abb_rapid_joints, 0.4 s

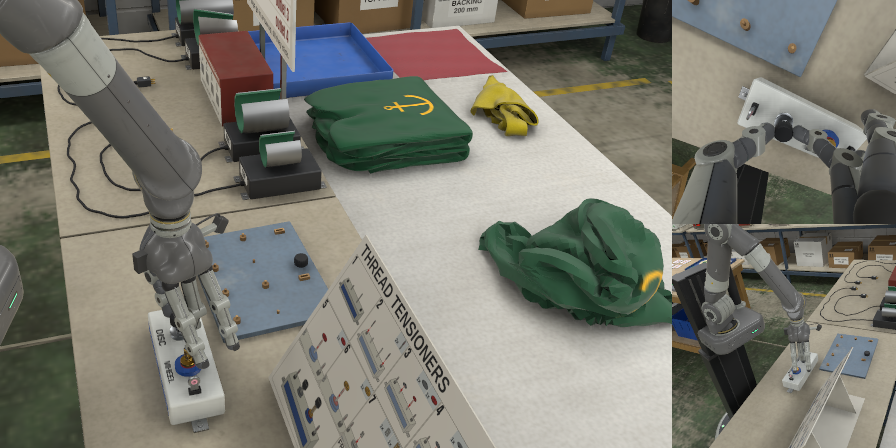R joints -23 17 8 134 -13 33 73, 381 190 960, -1 0 -100, 68 -73 0, 22, tips 0 -24 176, 30 106 171, 0 21 177, -30 111 168. Torso joints 820. Base. Camera 604 -798 1872, 2 81 -59, 100 1 5
MoveAbsJ [-22.7,17.5,8.2,134.4,-13.2,33.3,73.4], vmax, fine, tool0;
g_MoveTo 22.0;
Set_thumb [0.0,-24.1,175.7];
Set_index [30.3,106.0,170.5];
Set_middle [0.0,21.1,177.4];
Set_ring [-30.3,110.9,168.3];
Set_torso [820.4];
Set_base [0.0,0.0,0.0];

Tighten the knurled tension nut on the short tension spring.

MoveAbsJ [-28.6,17.2,2.1,134.6,-9.5,32.6,96.9], vmax, fine, tool0;
g_MoveTo 20.6;
Set_thumb [0.0,-24.0,175.7];
Set_index [30.3,106.3,170.1];
Set_middle [0.0,21.4,177.5];
Set_ring [-30.3,111.6,168.0];
Set_base [0.1,0.0,0.0];
